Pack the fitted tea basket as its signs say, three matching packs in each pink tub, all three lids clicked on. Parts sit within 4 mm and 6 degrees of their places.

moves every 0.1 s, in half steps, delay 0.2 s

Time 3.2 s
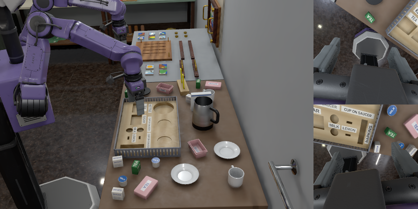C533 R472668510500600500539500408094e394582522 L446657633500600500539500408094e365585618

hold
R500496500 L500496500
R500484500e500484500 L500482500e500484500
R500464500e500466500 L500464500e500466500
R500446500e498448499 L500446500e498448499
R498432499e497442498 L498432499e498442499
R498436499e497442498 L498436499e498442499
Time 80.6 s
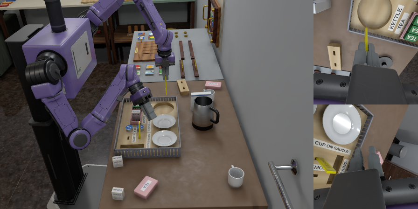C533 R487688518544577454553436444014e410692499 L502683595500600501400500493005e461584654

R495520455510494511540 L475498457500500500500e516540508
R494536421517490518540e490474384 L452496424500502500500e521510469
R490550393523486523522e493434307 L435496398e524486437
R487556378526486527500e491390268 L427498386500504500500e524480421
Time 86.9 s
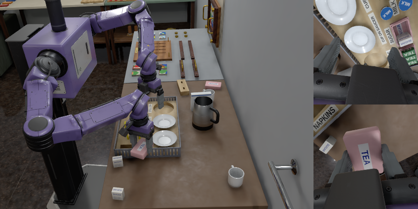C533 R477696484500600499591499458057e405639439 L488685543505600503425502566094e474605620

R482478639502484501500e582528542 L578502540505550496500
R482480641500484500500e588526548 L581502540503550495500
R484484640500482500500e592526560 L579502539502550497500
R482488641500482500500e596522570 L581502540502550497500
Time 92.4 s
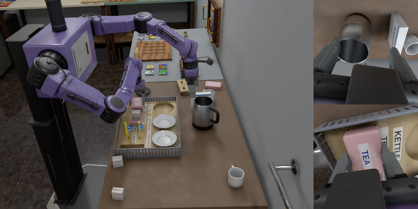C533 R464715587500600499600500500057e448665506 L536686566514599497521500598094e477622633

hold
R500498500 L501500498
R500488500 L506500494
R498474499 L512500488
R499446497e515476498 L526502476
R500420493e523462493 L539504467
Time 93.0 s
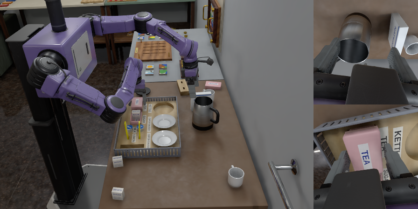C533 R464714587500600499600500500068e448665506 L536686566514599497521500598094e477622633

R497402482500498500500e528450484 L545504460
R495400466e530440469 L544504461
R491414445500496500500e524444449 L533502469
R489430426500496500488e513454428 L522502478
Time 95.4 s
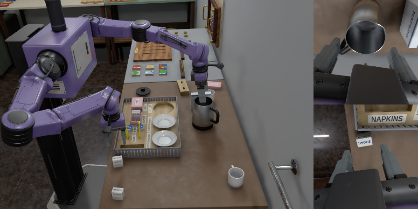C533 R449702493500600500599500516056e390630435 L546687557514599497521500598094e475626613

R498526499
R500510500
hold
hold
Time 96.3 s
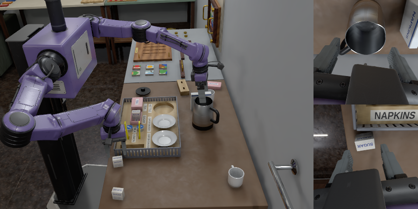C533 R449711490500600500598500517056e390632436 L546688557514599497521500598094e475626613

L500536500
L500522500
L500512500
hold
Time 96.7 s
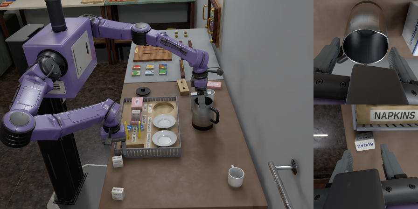C533 R449711490500600500599500517056e390632436 L546695557513599497521500598094e475629612

hold
hold
L500500500500498500482
hold
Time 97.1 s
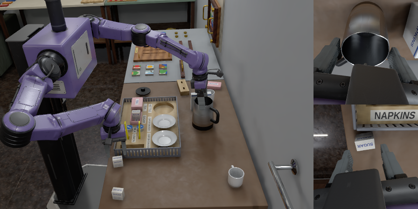C533 R449711490500600500599500517056e390632436 L546696557514599497521500598094e475630611

hold
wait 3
L500488500
L500472500
L499442502500498500500
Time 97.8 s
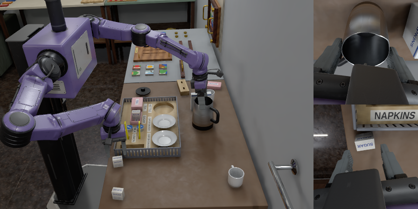C533 R449711490500600500599500517056e390632436 L546696557514599498521500598087e475630611

L496418502498494499500
L490414505498482499500e510460530
L485426510498472499500
L481452512500462500500
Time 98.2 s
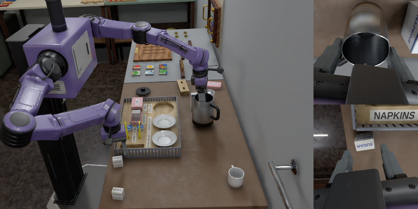C533 R449712490500600500599500517056e390632436 L546690557513599498520500598087e475626613

L479472515500454500500
L476486516500450500500
L474490517500448500500
L474490517500450500500
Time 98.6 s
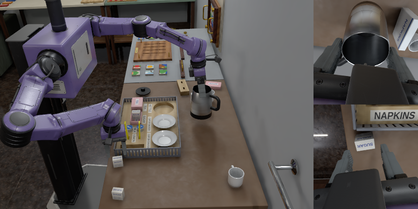C533 R449711490500600500599500517056e390632436 L544681559514599500501500600087e476621618

L475490518500450500500
L476490516500450500500e499484521
L476492516500448500500e498488522
L475492515500448500500
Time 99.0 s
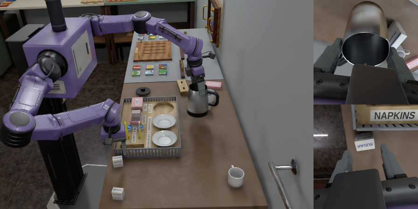C533 R449711490500600500599500517056e390632436 L540679562513599504472500596087e477617622

L475490515498448499500
L474490517500450500500
L474490517500450500500
L474490517500450500500
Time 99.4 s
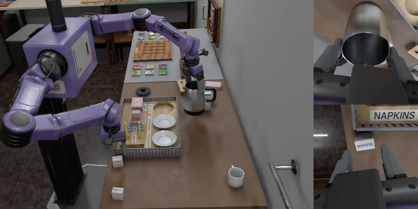C533 R449711490500600500599500517056e390632436 L536679564512599508445500584087e477615625

L474492517500448500500
L475490515500448500500
L475490515500448500500e497484512
L475490515500450500500
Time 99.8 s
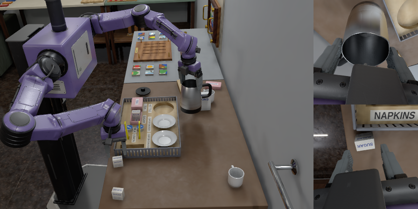C533 R449712490500600500599500517056e390632436 L532677567509599511424500565087e476611627

L475490515500450500500
L474490517500450500500
L475490515501450498500
L473492514501450498500
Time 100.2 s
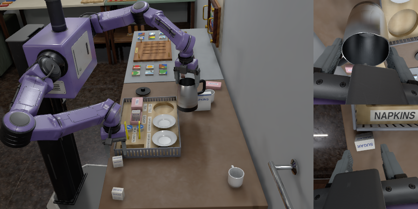C533 R449712490500600500599500517056e390632436 L528677569506599512410500543087e476608629

L473490514500448500500
L473490514500448500500e493480515
L475490515500448500500
L475490515500450500500
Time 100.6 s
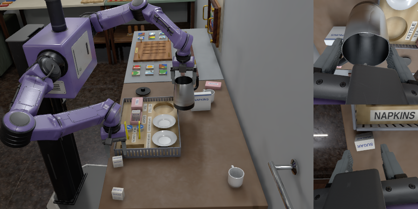C533 R449711490500600500599500517056e390632436 L523676572502599514401500512087e475604631

L475490515500450500500
L473492514500450500500
L473490514500450500500
L473492514500450500500e492480516
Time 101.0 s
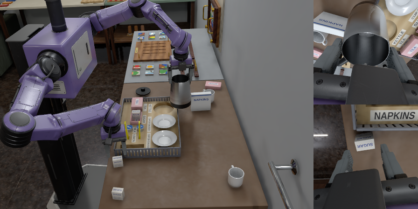C533 R449711490500600500599500517056e390632436 L519674574497599513402500482087e474600634

L475490515500448500500
L475490515502448501500
L476490513500448500500
L473490514502450501500
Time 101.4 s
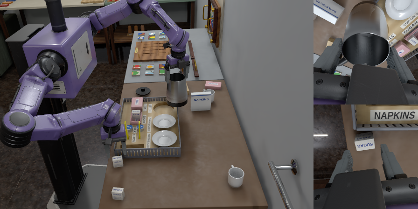C533 R449711490500600500599500517056e390632436 L515674576494599512411500455087e472597636

L474490512500450500500
L473490514500450500500e488478516
L474492512500450500500e488480521
L476490513500450500500e486480520
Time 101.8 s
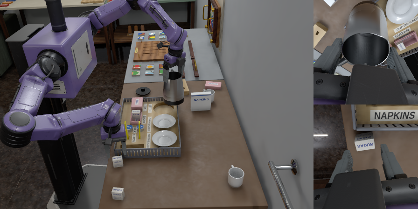C533 R449712490500600500599500517056e390632436 L511672579490599510428500431087e470592639

L476492513502450501500e485478517
L474490512502448501500e482476517
L474490512500448500500
L476490513500448500500
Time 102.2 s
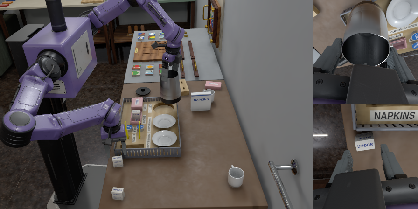C533 R449712490500600500599500517056e390632436 L507671581488599506450500413087e468589642

L475492515500450500500
L476494513502452501500
L477498512500454500500
L479518511500458500500
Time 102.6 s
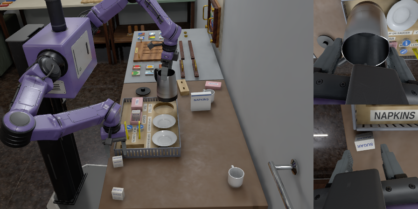C533 R449711490500600500599500517056e390632436 L503671583486599503478500402087e465585645

L483538509500466500500e500504507
L489564507502478501500e514520499
L495576504502488501500e523532493
L497568501
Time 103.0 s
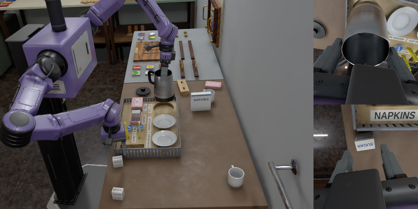C533 R449711490500600500599500517056e390632436 L499673585487599499503499400087e462582647

L498550499
L498524499
hold
hold
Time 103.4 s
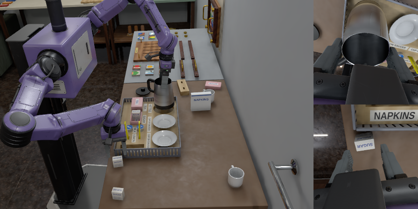C533 R449712490500600500599500517056e390632436 L499684585486599499508500400087e466587646

L499498502
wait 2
R498508499 L496502500
R498516499500502500500 L493508500
R497532501 L493514500
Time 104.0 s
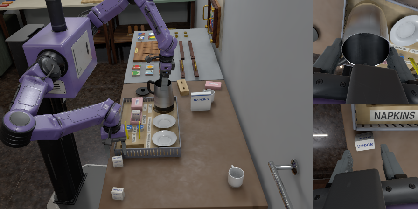C533 R449711490500600500599500517056e390632436 L499686585486599499508500400087e466588645

R497542501500504500500 L497520501
R499540502 L501522498
R500530500 L503526499
R500518500500500500500 L501524498
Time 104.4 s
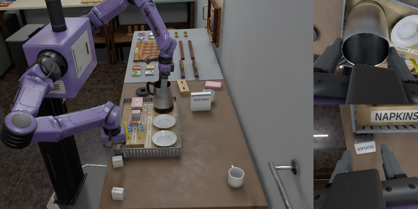C533 R449716490500600500599500516056e391634436 L498688585486599499508500400087e467588645

L500520500
R498504499 L500512500
hold
hold
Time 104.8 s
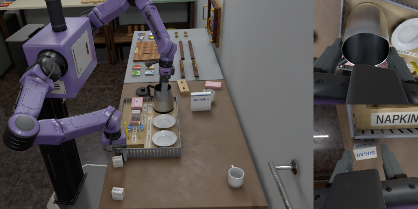C533 R449720490500600500599500516056e391636436 L498693585486599499508500400087e468590644

R500500500500500500483
hold
hold
hold
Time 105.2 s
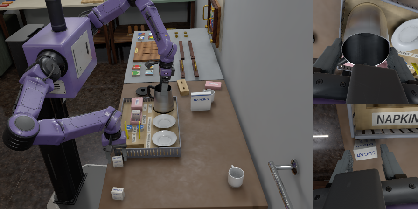C533 R449720490500600500599500516055e391636436 L498693585486599499508500400087e468591643

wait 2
R500488500 L500502500500500500510
R500472500 L500500500
R501442503 L500490500
R505416508 L500474500
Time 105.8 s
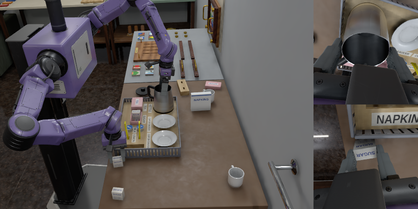C533 R449720490500600500599500516040e391636436 L498693585486599499508500400088e468591643

R509396517 L503446502e485478514
R514392527500502500500 L508424502e480472518
R520394545500504500500 L526418504499500497500e482474515
R529402560 L545432504500500496460e490484505
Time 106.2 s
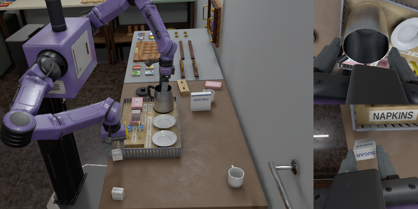C533 R449708491500600500599500515040e390631436 L498690585486599499508500400094e467589644

R536414576502504501500 L571464506501502494460
R542430589502506501500e610562531 L594498507501502494460
R545446604499508502500 L613532510501504491486
R545460618500508500500 L622556511500502488500
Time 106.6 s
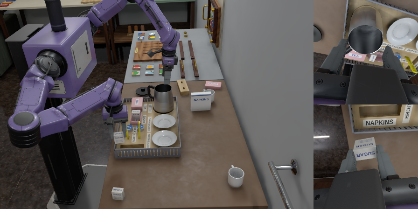C533 R453692499501600500599499513040e398634436 L504678586488599499508500400055e465586646

R543474631500508500500e649540578 L626568513501504487500
R536486638500508500500e642528590 L623570513501502487500
R526498642500510500500e631522600 L611564513500502488500
R518506644500510500500e616516605 L594554510500502488500
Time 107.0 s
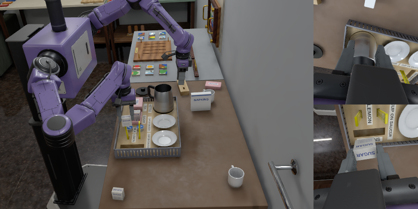C533 R461684517500600500600500509040e420643445 L523685587493600500506500400041e471595639

R509520641501510498500e597522610 L569542506
R501530634501510498500e578526608 L546528505
R496546615
R494556595503506499500 L512506500
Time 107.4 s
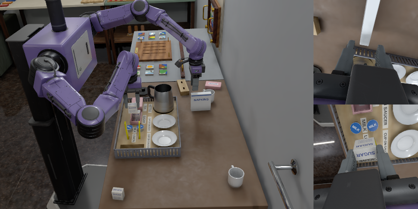C533 R465685540500600499600501504040e441646462 L539694589498600500505500400041e476608632

R495570567503504499500e508550556 L503502499
R496574545503504499500e492556540
R498566522e483550520
R499548509e483538509
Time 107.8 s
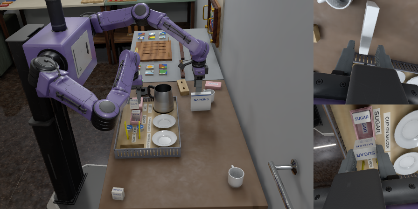C533 R464691556500600499600500500040e448651476 L543696589499600500505500400041e476611630

R499528502
hold
hold
hold
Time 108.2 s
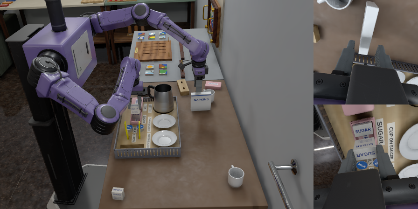C533 R464702560500600500600500499040e446658479 L543696589500600500505500400041e476611631

hold
R500506500 L500510500
R501512498 L500524500500502500500
R501522498 L500544500
R500528500 L500556500
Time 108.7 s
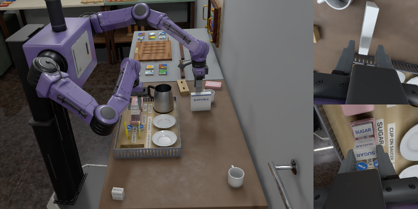C533 R464702560500600500600500499040e446659479 L543696589500600500505500400041e476611631

R499532502 L498554499
R501536503e485524505 L500542500
R501538503e482526506 L500526500
R499538502e482526506 L500514500501500498478
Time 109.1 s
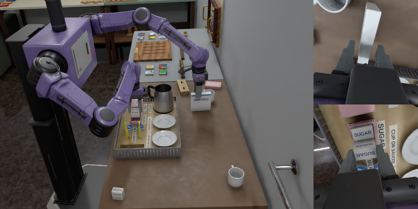C533 R464707560500600500600500499040e444661479 L543705589499600500504500400041e477616629

R499532502
R499526502
hold
hold
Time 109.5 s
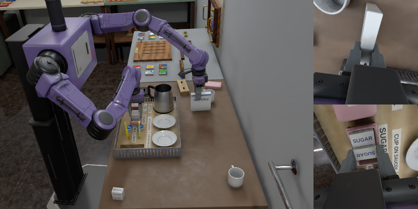C533 R464713561500600500600500499040e442665480 L543708589500600500504500400021e477618628

hold
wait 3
R500500500500500500510
hold
hold
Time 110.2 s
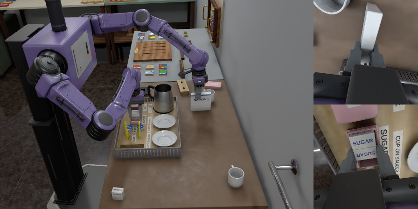C533 R464714561500600500600500499040e441666480 L543708589500600500504500400020e477618628

hold
R500494500 L500494500
R500484500 L500482500
R501460498e514482497 L498458499e498476515
R501432498e524466496 L493430496
R499404495e532446489 L483408485
